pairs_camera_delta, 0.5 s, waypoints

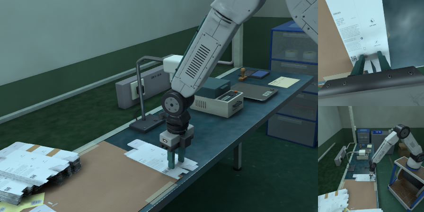R 57 181 1055, 0 89 45, 69 -33 65, 38. Camera 594, -9 -92 -39

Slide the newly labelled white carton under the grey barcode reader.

position x=+81 y=-26 z=+53 rotation rx=+5.6 ry=-2.0 rz=+4.4 grip=-1
